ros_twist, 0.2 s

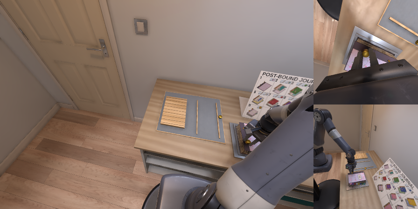R 401 -226 89, 0 -1 -100, 73 68 -1, 21. Base. Camera 16 170 731, 62 14 -77, 22 -97 0

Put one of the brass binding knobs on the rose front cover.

twist: {linear: {x: 0.003, y: 0.002, z: -0.015}, angular: {x: 0.00, y: 0.00, z: 0.00}}
gripper: {position: 0.000}
cmd_vel: {linear: {x: 0.000, y: 0.000}, angular: {z: 0.00}}
